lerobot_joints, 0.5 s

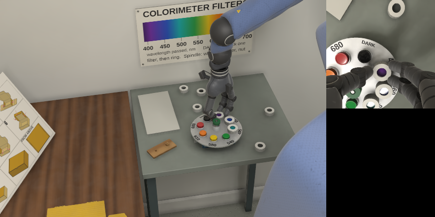R joints 117 25 -124 115 -60 13 -110, 679 -81 71, 0 0 -100, 28 -96 0, 27, tips 0 -25 176, 15 24 178, -15 24 178. Torso joints 652. Camera -438 681 1226, 69 -33 -64, -47 -88 -5
{"j1.pos": 117.1, "j2.pos": 24.5, "j3.pos": -124.0, "j4.pos": 115.2, "j5.pos": -60.4, "j6.pos": 13.0, "j7.pos": -109.5, "grip.pos": 17, "thumb_x.pos": 0.0, "thumb_y.pos": -25.2, "thumb_z.pos": 176.2, "index_x.pos": 15.2, "index_y.pos": 23.6, "index_z.pos": 177.6, "middle_x.pos": -15.2, "middle_y.pos": 23.9, "middle_z.pos": 178.0, "t1.pos": 651.7}

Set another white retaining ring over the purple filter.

{"j1.pos": 118.2, "j2.pos": 25.2, "j3.pos": -123.3, "j4.pos": 115.5, "j5.pos": -61.2, "j6.pos": 14.4, "j7.pos": -109.2, "grip.pos": 22, "thumb_x.pos": 0.0, "thumb_y.pos": -27.6, "thumb_z.pos": 176.5, "index_x.pos": 15.2, "index_y.pos": 27.4, "index_z.pos": 178.0, "middle_x.pos": -15.2, "middle_y.pos": 27.8, "middle_z.pos": 178.4, "t1.pos": 651.7}
